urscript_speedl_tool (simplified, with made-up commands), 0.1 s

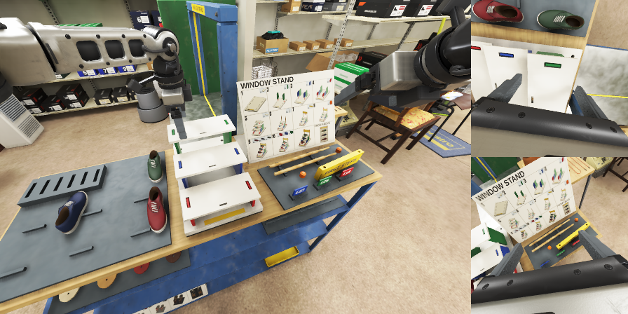R 282 160 343, 0 73 68, 100 0 0, 110. L -164 285 446, 0 100 5, -23 -4 97, 104. Base. Camera 1340, 0 69 72, 100 0 0

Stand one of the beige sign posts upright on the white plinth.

right: speedl(in_tool([0.000, 0.000, 0.000, 0.00, 0.00, 0.00]), a=5)
right: rq_move(0)
left: speedl(in_tool([0.081, -0.057, -0.090, -0.43, -0.01, 1.20]), a=5)
left: rq_move(0)
set_base([0.000, 0.000, 0.00])
